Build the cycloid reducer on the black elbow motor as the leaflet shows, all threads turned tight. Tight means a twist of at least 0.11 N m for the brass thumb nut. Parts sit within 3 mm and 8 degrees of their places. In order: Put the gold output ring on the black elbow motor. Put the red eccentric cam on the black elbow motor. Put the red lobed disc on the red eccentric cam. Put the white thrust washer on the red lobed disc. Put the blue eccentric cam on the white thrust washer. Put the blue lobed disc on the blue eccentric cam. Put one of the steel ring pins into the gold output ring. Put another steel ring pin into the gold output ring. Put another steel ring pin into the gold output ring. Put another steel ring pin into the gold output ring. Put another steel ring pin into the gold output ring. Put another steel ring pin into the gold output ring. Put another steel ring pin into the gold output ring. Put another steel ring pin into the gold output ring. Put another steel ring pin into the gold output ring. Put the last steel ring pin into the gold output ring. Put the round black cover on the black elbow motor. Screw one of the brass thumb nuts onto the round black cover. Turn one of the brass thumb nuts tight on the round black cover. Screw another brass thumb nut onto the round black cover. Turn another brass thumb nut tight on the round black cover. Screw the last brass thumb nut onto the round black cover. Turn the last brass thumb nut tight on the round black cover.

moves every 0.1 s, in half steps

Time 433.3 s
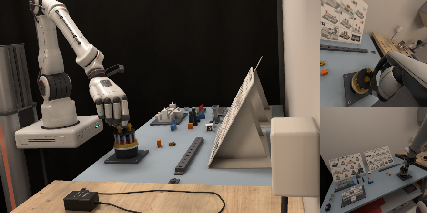C511 R457581567503600495549494413001t522551654i526582656m509564589r486560580l469560572e380459661

R497498501500518500500
R497498501500518500500
R497498501500516500500
R497498501500512500500
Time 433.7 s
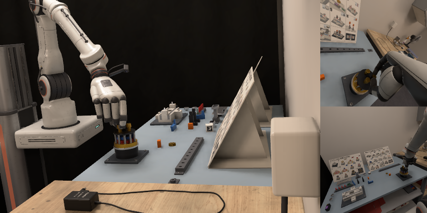C511 R457581567503600495538494408001t522551654i526582656m509564589r486560580l469560572e380459661

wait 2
Rt507515493i503487493
Rt503507497i501493497
R497498501500502500500t500499500i499500500
Ri499501500
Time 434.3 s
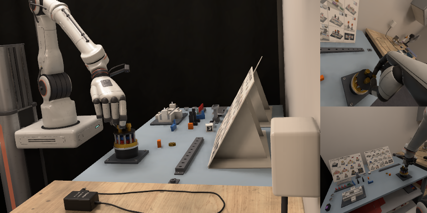C511 R457581567503600494537494407001t522550654i526583656m509564589r486560580l469560572e380459661

Rt500498500i500501500
Ri500501500
hold
R499500502500496500500i500500499
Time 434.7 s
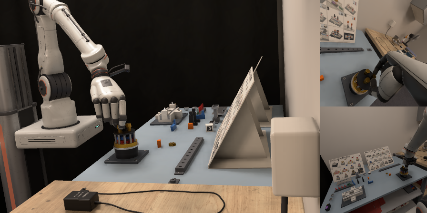C511 R457581567503600495537494407004t521548654i525585657m509564589r486560580l469560572e380459661

R500500500500490500500
R498500499500486500500
R498500499500484500500
R499498502500484500500
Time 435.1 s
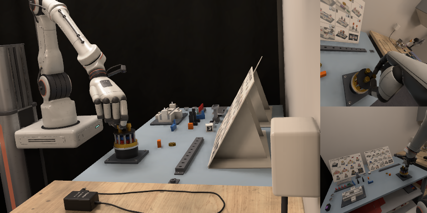C511 R457581567503600495547494412005t521548654i525585656m509564589r486560580l469560572e380459661

R499498502500484500500i500499500
R500498500500484500500
R500500500500484500500
R500500500500484500500
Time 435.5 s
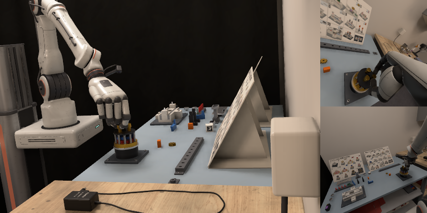C511 R457581567503600495557494418005t521548654i525585656m509564589r486560580l469560572e380459661

R498500499501486498500i500498499r501500500l499500500
R500498500501486498500
R499498502500484500500
R499500502500484500500r499500500l501500500
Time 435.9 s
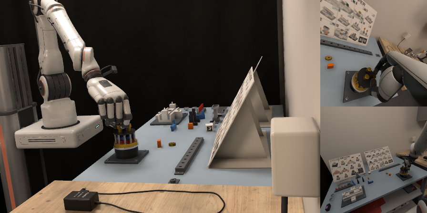C511 R457581567503600495566494425004t521548654i525585656m509564589r487560580l468560572e380459661

R500500500500486500500l501500500
R501498503500486500500
R501498503501484498500
R499498502501484498500
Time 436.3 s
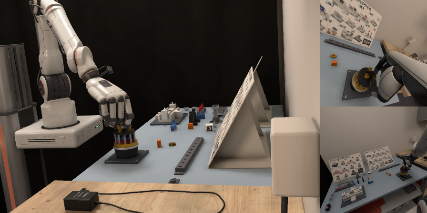C511 R457581567504600496574494433004t521548654i525584656m509564589r486560580l468560572e381459659

R498500499500482500500
R500500500500472500500
R500498500500462500500i500499500
R500498500499460497500
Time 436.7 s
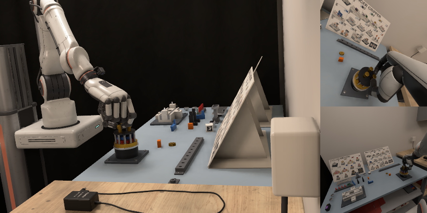C511 R457581567504600496587495452004t521548654i525584656m509564589r486560580l468560572e383460656

R500498500499474497500
hold
hold
hold
Rt503505500i500500501m500498516r500497514l502496512
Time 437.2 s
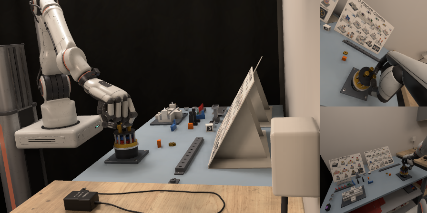C511 R457581567505600497591494458004t521548654i525584656m509564589r486560580l468560572e384460654

hold
Rt503500500
Rt502504497i501493496m500501502r500500501l500500501
Rt502510495i502487493m500500496r500500496l501501496
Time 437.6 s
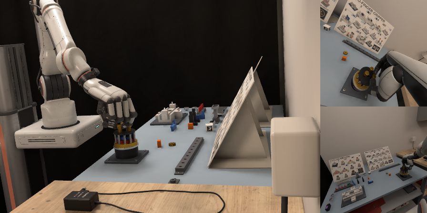C511 R457581567505600497591494458002t524550654i525584657m509561605r486557593l470556584e384460654

Rt502515493i503484491
R500498500m500500495r500500496l501501496
Rt502515494m500500495r500500496l501501497
Ri503486493r500501496l500501497
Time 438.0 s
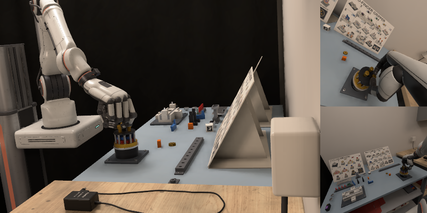C511 R457581567505600497591494458000t524551654i526582656m509562598r486557588l470557579e384460653

Rm500500496r500501496l500501497
Rt501515493m500500496r500501496l500501497
R499498502500510500500
R499498502500528500500m500500496r499501496l500501497
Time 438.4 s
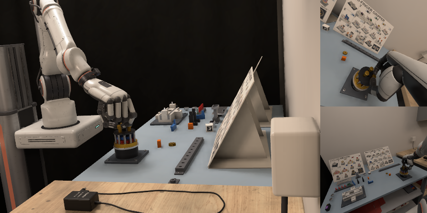C511 R457581567505600497589494455000t524551654i527582656m509562593r486558583l470558575e384460654

R499500502500540500500
R499498502500538500500m500501497r499502498l500501498
R497498501499526502500
R497498501499518502500m500502499r500502499
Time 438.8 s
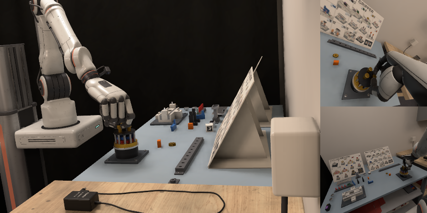C511 R457581567504600496575494434000t521551654i527582656m509562590r486560580l469559573e381459659

R497500501500514500500
R498498499500514500500
R496500500499514502500
R496500500499514502500
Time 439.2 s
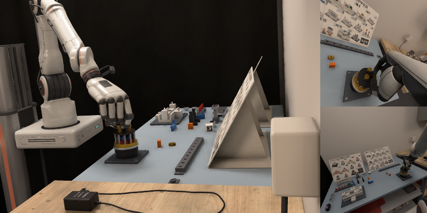C511 R457581567504600495567494426000t520551654i527582656m509564589r486561580l469559572e381459660

R497500501500516500500
R496500500500516500500
R496498500502514501500
R497500501502516501500
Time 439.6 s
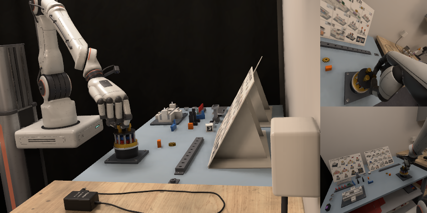C511 R457581567503600495559494420000t520552654i527582656m509564589r486561580l469559572e380459661

R497500501500518500500t507514493
R497500501500518500500
R496498500500516500500
R497498501500516500500
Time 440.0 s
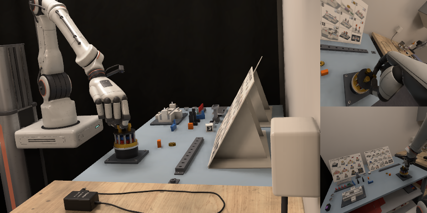C511 R457581567503600495549494413000t520552654i527582656m509564589r486561580l469559572e380459661

R497498501500518500500
R497498501502518501500
R497498501500516500500
R497498501500510500500
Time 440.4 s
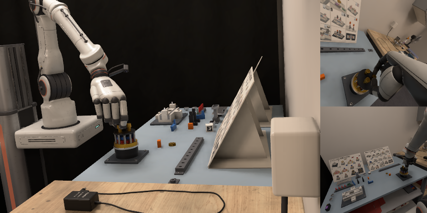C511 R457581567503600495538494408000t519552654i527582656m509564589r486561580l469559572e380459661

hold
Rt508515493
R497498501500502500500
hold
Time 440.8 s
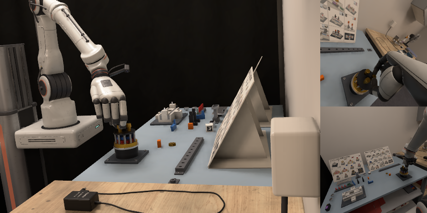C511 R457581567503600495537494407000t520552654i527582656m509564589r486561580l469559572e380459661

hold
Rt507512495i501489494
Rt502504498i500495498
Rt500499500i500501500
Rt500499500
Rt500498500i500502500
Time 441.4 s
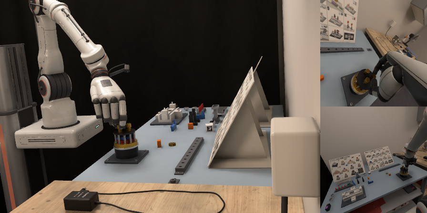C511 R457581567503600495536494407003t520550654i527585656m509564589r486561580l469559572e380459661

Rt500498500i500502500
Rt500496500i500503500
Rt500497500
Rt501498500m500500502r500499501l500499501
Rt503499500i499501500m500499508r500499502l501497504
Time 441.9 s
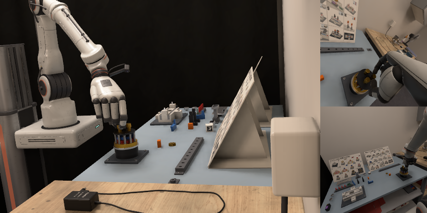C511 R457581567503600495536494407008t520546654i527587657m509564590r486560580l469559572e380459661

R500496500m500497510r500497509l500498504
R500478500t503499501i499500500m500498511r500500507l501498508
R498456504i499500500m500500508r500499505l501499506
R490432524r500500503l501499503
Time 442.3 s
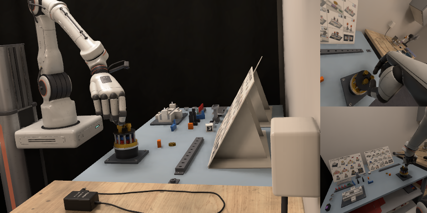C511 R457576568503600494536494407008t523545655i525588657m509561602r486559588l469556580e378459664

R483420545t501500500m500501503r500500503l500500502
R481426549r500500503l500500503
R485444541r500500503
R490470524l501500502
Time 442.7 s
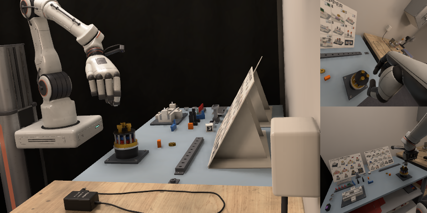C511 R453561577503600493536493407008t524545655i525588657m509562605r486558591l469556583e365462676

R496492509r500499502
hold
hold
hold
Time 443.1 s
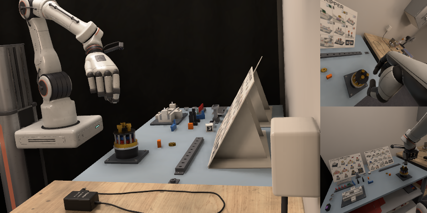C511 R452560578503600494536494407008t524545655i525588657m509562605r486557593l470556584e364462677

hold
Rt500495500i499505500
Rt500489501i499510500
Rt498485505i497515505
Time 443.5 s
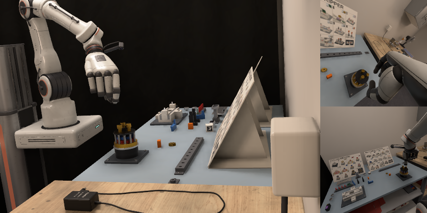C511 R452560578503600495536494407019t524538655i524595657m509562605r486557593l470556584e364462677

Rt496487510i498511508
Rt496492508
Rt499495506i499505506
Rt500498502i499503503
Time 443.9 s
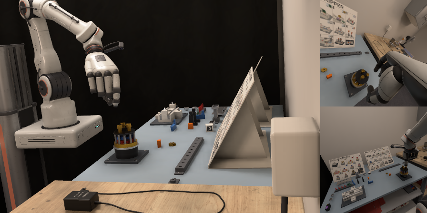C511 R452560578503600495536494407036t521527665i522606666m509562605r486557593l470556584e364462677

hold
hold
Rt500499500
hold
hold
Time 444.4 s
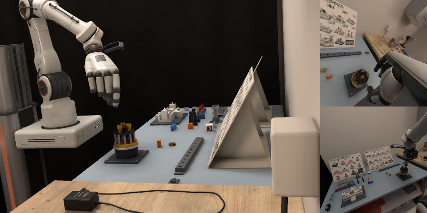C511 R452560578503600495536494407038t521526666i521607667m509562605r486557593l470556584e364462677

R504488495500506500500t502505492i502495491
R512482492500512500500t503512489i503490489
R525502482499516502500t503512490i503489491
R535534474499520502500t501509495i501490497
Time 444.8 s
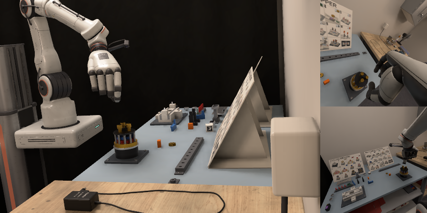C511 R456559575502600494527494404020t524537655i524596656m509562605r486557593l470556584e366461673

R544554469500522500500i500495500
R545558467500524500500t500503500i500495500
R532552477500520500500t501504500i501495500
R515544489498514499500t501502501
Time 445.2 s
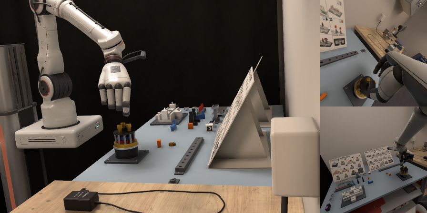C511 R464571569500600495512495401013t524542654i525590657m509562605r486557593l470556584e382459660

R503524497t500502500
Rt500502500i500499500
Rt500500499i500499500
Rt500502499i500496499m500500498r500500498l500500498
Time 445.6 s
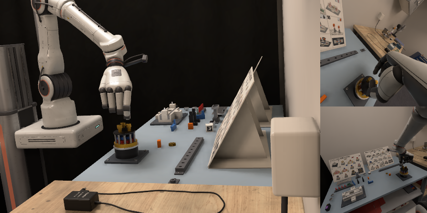C511 R464573569501600494510494401010t524543654i525588657m509562605r486557593l470556584e384460659

R499504502t500499500i500499500m499500500r500500501l500500501
R499518502t500503500i500498499m500500499r500500499l500500499
R497534501t500501501i500502501m500500502r500500502l500500501
R498534499m500500501r500500501
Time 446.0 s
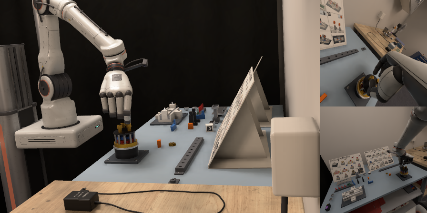C511 R464578569501600495510494401008t524545654i525587656m509562605r486557593l469556584e386460657

R500526500
R499514502
hold
hold
hold
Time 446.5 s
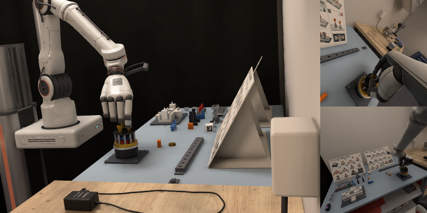C511 R464581569501600494510494401008t525545655i525588657m509562605r486557594l469556584e388460656

hold
R498498499
hold
R498498499t499501500
R498498499
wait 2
Rt499505500i500494500
Rt500505500
hold
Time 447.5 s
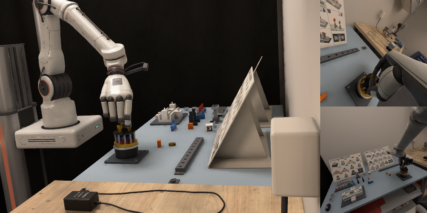C511 R464581569501600494510494401003t525548655i525584657m509562605r486557594l469556584e387460656

Rt499499499i500499499
Rt500505497i501494496m500500498r500500498l501500499
Rt501511494i503488493m500499495r500500496l501501496
R498498499500500500500t501516493i503484492r500500496
Rm500500495r500500496l501501496
R499498502500500500500i502485493m500500495r500500496l501501497
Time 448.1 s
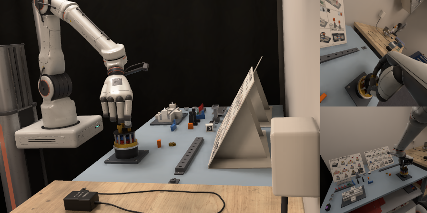C511 R464581569501600494510494401000t525549654i526581656m509561600r486557590l470557580e388460656

Rt501515493r500500496l501501497
Rm500500496r500501496l500501497
Rt501515493m500500496r499501496l500500497
Rm500500496r499501496l500500497
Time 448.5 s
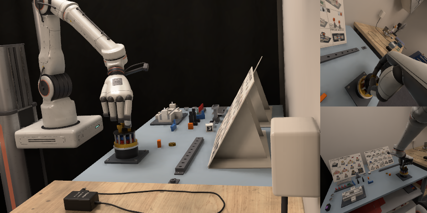C511 R464581569500600494510494401000t525550654i526581656m509561594r486558585l470558576e388460656

Ri503485492m500501496r499501496l500501497
R497498501500504500500
R497498501500528500500
R499498502500554500500m500502498r500502498l500501499
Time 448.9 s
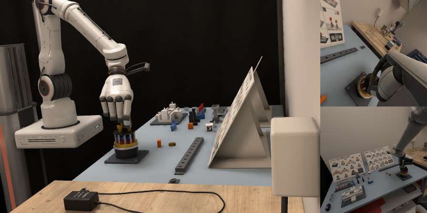C511 R464581569500600494501494400001t525550654i526581656m509562590r486558581l469559573e389460655

R499498502500566500500
R498498504500568500500
R498498504502566501500
R499498502502560501500
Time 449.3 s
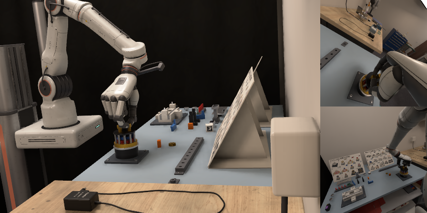C511 R464581569498600495452494412001t521550654i526581656m509564589r486560580l469560573e402463649

R499498502501538503500
Rt507514494i502488494r500501499l500500499
R499498502500502500500t508515493i502487493
Rt508513494i502489494
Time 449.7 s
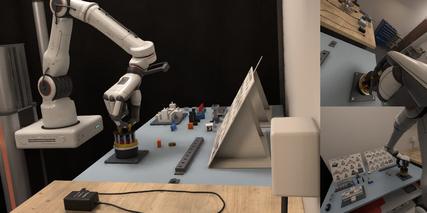C511 R464581570497600495438494422001t520550654i526580656m509564589r486561579l468560572e407465646

Rt508515493i503487493
Rt506512495i502490495
R500498500t502504498i501496498
Rt499499500i499500500
Ri499501500
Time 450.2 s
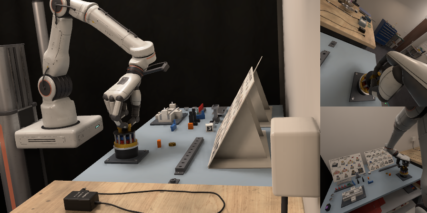C511 R464581570497600495438494422002t520549654i526581656m509564589r486561579l468560572e407465646

Rt500498500i499502500
Rt501498500i500502500
Rt501496500i500504499
hold
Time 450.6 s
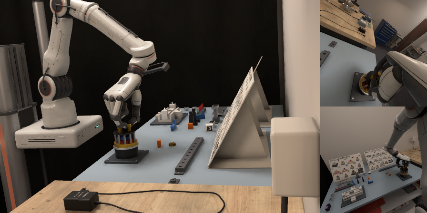C511 R464581570497600495438494422006t520546654i526584656m509564589r486561579l468560572e407465646

Rt500499500i499503500m500499503r500499502l500499502
Rt502500500m500499508l502496504
R497496501t503501501m500499508r500499507l502496507
R498484499t503500500i500501500m500500509r500498505l501498508
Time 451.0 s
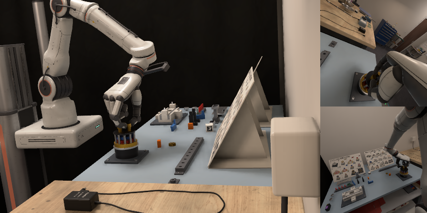C511 R464581570497600495438494422009t522545654i525587656m509563596r486559582l469556576e407465646

R498470499t502500500m500499507r500498509l501499507
R497464501m500498506r500498507l500500505
R497468501m500499505r500499506
R500480500l500500502
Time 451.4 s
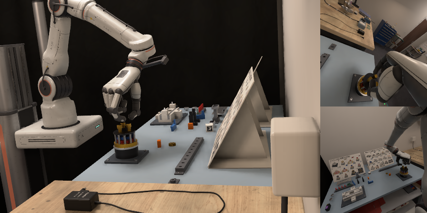C511 R464574570497600495438494422008t524545654i525588656m509561603r486557592l469556583e404464648

Rr500500502
Rl501500501
hold
R497496503500502500500
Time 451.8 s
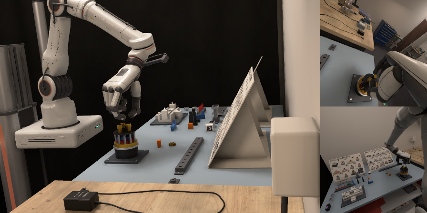C511 R464573570497600495438494422008t524545654i525588656m509561605r486557594l470556584e404464648

R488486512500514500500
R482480523500528500500
R475496528502536501500
R475516528502536501500
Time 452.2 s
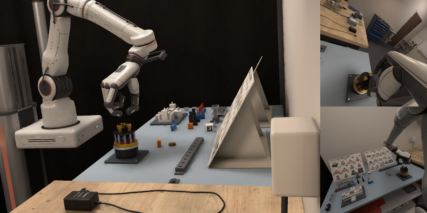C511 R461571574496600496425495434008t524545654i525588656m509561605r486557594l470556584e404464648

R484516517502522501500
R493506506
hold
R497500501500500500500
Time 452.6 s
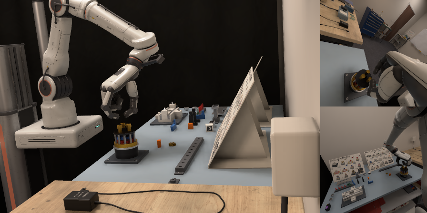C511 R459573576496600497419495442008t524545654i525588656m509561605r486557594l470556584e406465647

hold
hold
R500516500
R500532500
R500536500
